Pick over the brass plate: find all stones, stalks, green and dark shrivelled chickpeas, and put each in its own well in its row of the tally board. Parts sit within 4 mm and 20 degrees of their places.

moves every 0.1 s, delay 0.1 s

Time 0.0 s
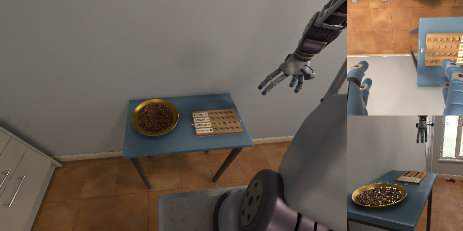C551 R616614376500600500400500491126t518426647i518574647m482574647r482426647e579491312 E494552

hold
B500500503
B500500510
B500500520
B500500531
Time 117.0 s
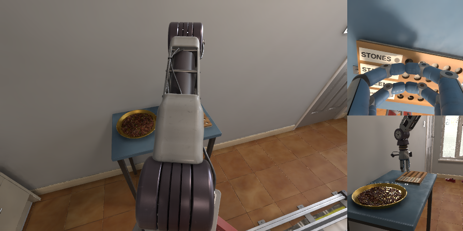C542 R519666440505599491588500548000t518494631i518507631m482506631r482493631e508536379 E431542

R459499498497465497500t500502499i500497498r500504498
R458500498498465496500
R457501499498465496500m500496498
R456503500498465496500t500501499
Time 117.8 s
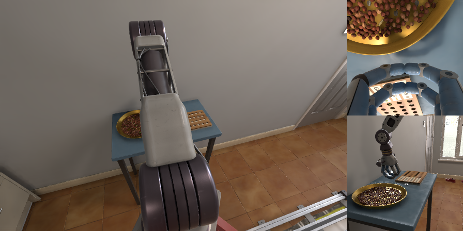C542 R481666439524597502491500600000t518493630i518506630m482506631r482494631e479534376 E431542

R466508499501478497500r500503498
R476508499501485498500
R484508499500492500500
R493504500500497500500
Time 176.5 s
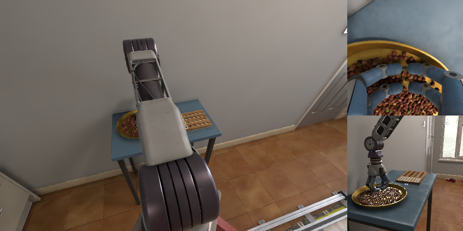C542 R455677441499600495598500483007t518488630i518511630m482512631r482488630e473547379 E431542

hold
hold
hold
hold
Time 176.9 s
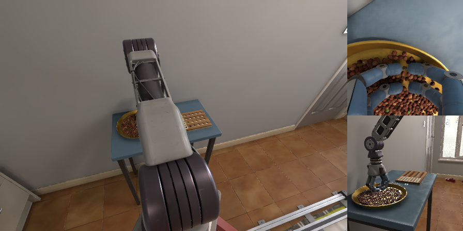C542 R455677441499600495598500483008t518488630i518512631m482512631r482488630e473547379 E431542

Rt500497502
Rr500499501
Ri500503502
hold
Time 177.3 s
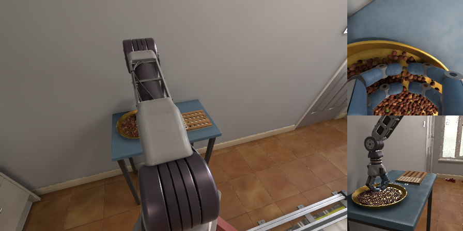C542 R455677441499600495598500483008t518488630i518512631m482512631r482488631e473547379 E431542

hold
Rt500498502
hold
hold
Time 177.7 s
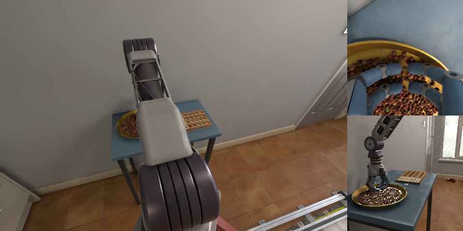C542 R455677441499600495598500483009t518487631i518512631m482512631r482488631e473547379 E431542

hold
hold
hold
Ri500503501
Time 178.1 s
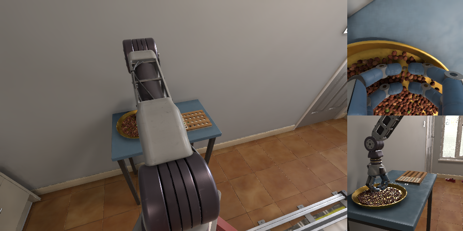C542 R455677441499600495598500483009t518488631i518512631m482512631r482488631e473547379 E431542

hold
hold
hold
hold
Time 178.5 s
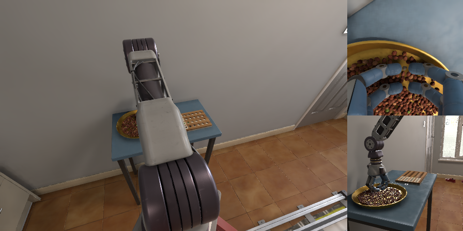C542 R455677441499600495598500483010t518488631i518513631m482512631r482488631e473547379 E431542

Ri500501501
hold
Rt500499502
R500503499i500500501
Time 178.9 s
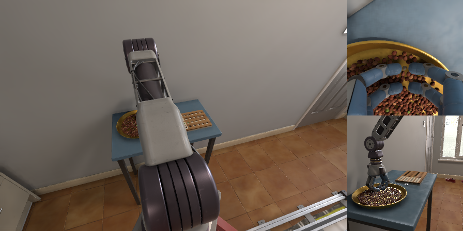C542 R455677441499600495598500483010t518488631i518514631m482512631r482488631e473547379 E431542

R500501498
R500500498
R500502499i500500501
Rt500499500
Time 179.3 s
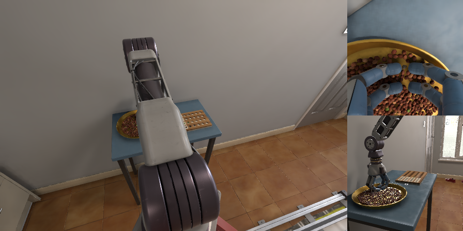C542 R455677440499600495598500483010t518487632i518513631m482512631r482487631e473547379 E431542

R500503500i500499500
Rt500503500i500497500m500497500r500503500
Rt500505500i500494500m500495500r500505500
Rm500495500r500505500
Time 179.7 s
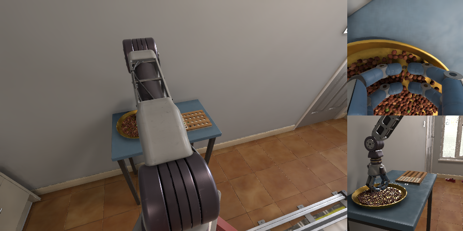C542 R455677440499600495598500483006t518489631i518511631m482511631r482489631e473547379 E431542

Rt500504500i500495500m500495500r500505500
Rt500499500i500499500m500495500r500505500
Rm500495500r500505500
Ri500500499m500494499r500506499
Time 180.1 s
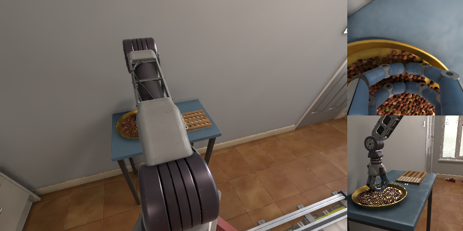C542 R455677440499600495598500483001t518491631i518508631m482507632r482494631e473547379 E431542

R499502499t500501499i500498499m500497498r500502498
Rt500503499i500496498m500495496r500504497
hold
hold
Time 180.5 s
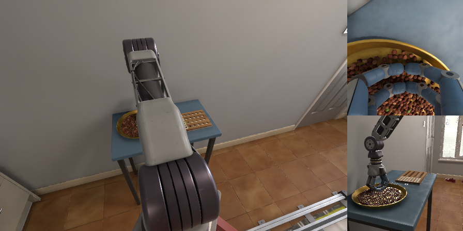C542 R455677440499600495598500483001t518491630i518508631m482506632r482494631e473547379 E431542

hold
hold
hold
hold
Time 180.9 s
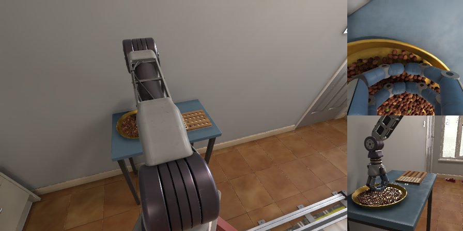C542 R455677440499600495598500483000t518491631i518508631m482506631r482494631e473547379 E431542

hold
hold
hold
hold
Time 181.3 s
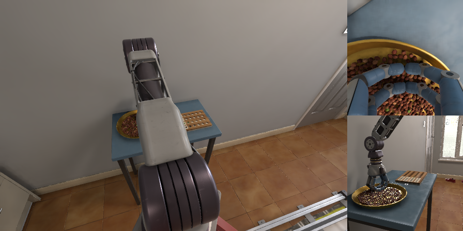C542 R455677440499600495598500483000t518491631i518508631m482506631r482494631e473547379 E431542

hold
hold
hold
hold
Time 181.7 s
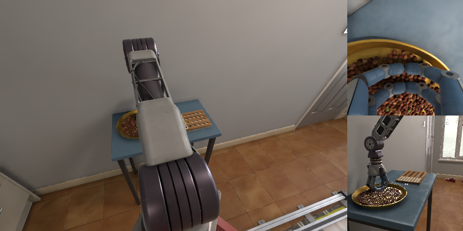C542 R455677440499600495598500483000t518491631i518508631m482506631r482494631e473547379 E431542

hold
hold
hold
hold
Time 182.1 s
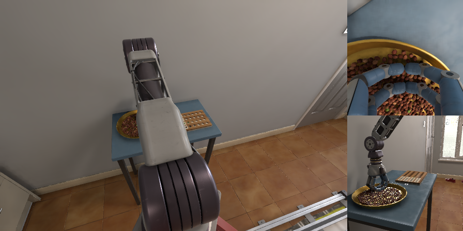C542 R455677440499600495598500483000t518491631i518508631m482506631r482494631e473547379 E431542

hold
hold
hold
hold
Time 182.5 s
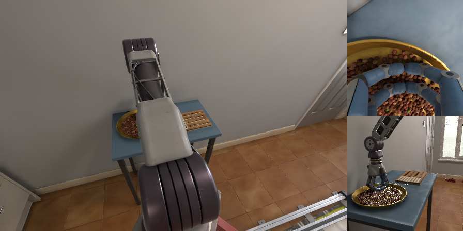C542 R455677440499600495598500483000t518491631i518508631m482506631r482494631e473547379 E431542

hold
hold
hold
hold
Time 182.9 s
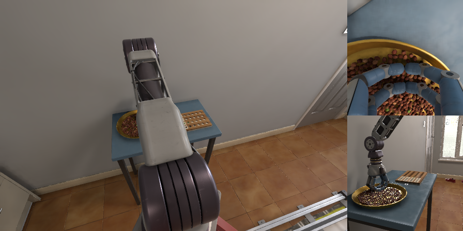C542 R455677440499600495598500483000t518491631i518508631m482506631r482494631e473547379 E431542

hold
hold
hold
hold
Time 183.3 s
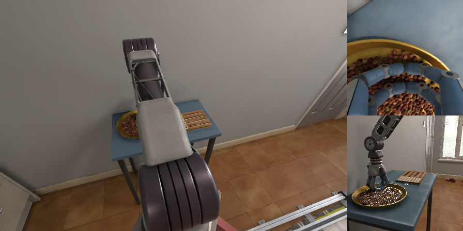C542 R455677440499600495598500483000t518491631i518508631m482506631r482494631e473547379 E431542

R500501500
R500500500t500501499i500498499m500499498r500501498
Rt500498499i500502499m500503499r500497499
Rt500497500i500504500m500506500r500494500
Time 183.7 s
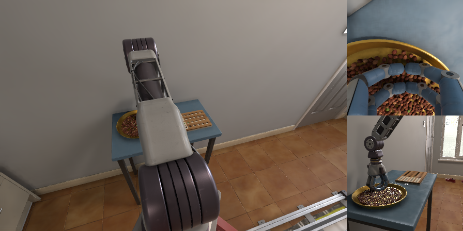C542 R455677440499600495598500483000t518491631i518508631m482506631r482494631e473547379 E431542

Rt500496500i500505500m500505500r500494500
Ri500505501r500494501
hold
Ri500503501
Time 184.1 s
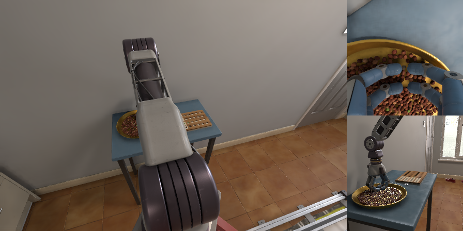C542 R455677440499600495598500483008t518488630i518512630m482511631r482488630e473547379 E431542

Rt500500501
hold
hold
Ri500500501
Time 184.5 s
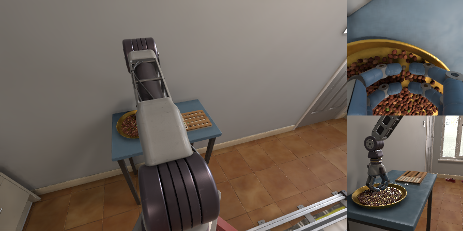C542 R455677440499600495598500483011t518487631i518514631m482512631r482486631e473547379 E431542

Ri500499500
Rr500501500
hold
hold
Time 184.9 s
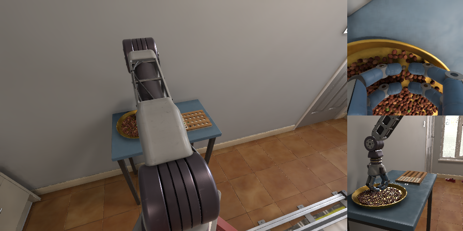C542 R455677440499600495598500483010t518488631i518513631m482512631r482487631e473547379 E431542

Ri500499500
hold
hold
hold
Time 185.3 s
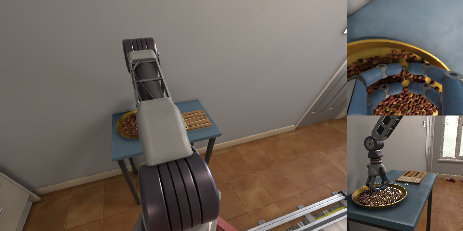C542 R455677440499600495598500483009t518488631i518512630m482512631r482488630e473547379 E431542

Rr500500501
hold
Rt500500499
Ri500501501
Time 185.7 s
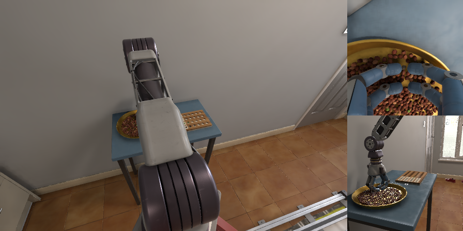C542 R455677440499600495598500483008t518488631i518512630m482512631r482488631e473547379 E431542

hold
hold
hold
Rt500500501
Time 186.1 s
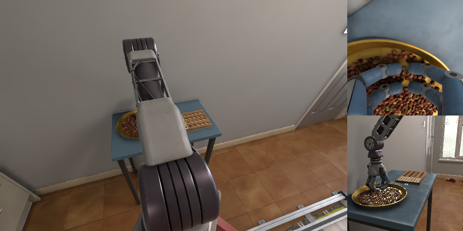C542 R455677440499600495598500483009t518488630i518512631m482512631r482488631e473547379 E431542

hold
hold
hold
hold
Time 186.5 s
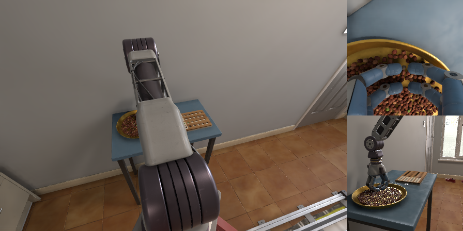C542 R455677440499600495598500483008t518488631i518512631m482512631r482488631e473547379 E431542

hold
Ri500501500r500500499
hold
hold
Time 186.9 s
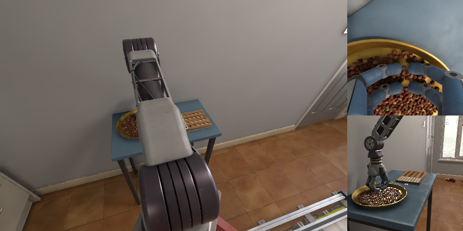C542 R455677440499600495598500483009t518488631i518512631m482512631r482488630e473547379 E431542

Rr500499501
hold
hold
hold
